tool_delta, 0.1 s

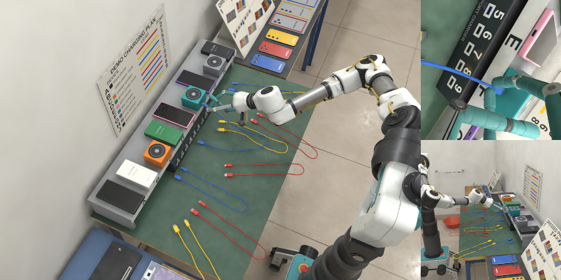R -17 1263 999, -74 57 35, -52 -82 25, 34, tips 0 53 154, 14 0 199, 1 -2 195. Base. Camera 1385, -1 83 55, 100 1 0

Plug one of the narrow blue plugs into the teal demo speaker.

R498504503500500500498t500500500i490504498m504502500 B500500500
